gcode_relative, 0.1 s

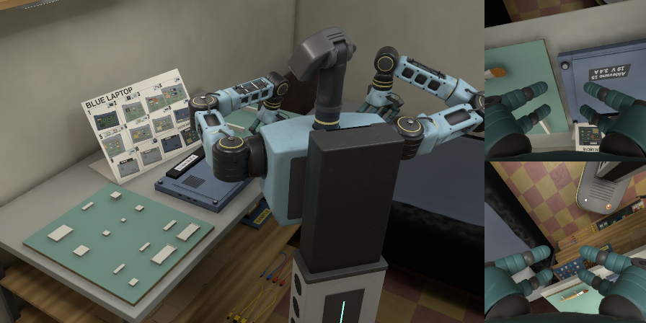R 301 -285 1036, 0 0 -100, -25 97 0, 34, tips 19 -25 110, 19 25 109, -19 25 109, -19 -25 110. L 531 18 912, 17 12 -98, -59 81 0, 45, tips 19 31 116, 19 -30 116, -19 -29 115, -19 29 115. Base. Camera -900 434 1740, 82 -19 -53, -23 -97 0

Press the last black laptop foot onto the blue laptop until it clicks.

T2 G91 G1 X0.5 Y0.0 Z8.9 A0.0 B0.0 C0.0 S51.8
T2 M100 (index) 0.0 0.3 -1.0
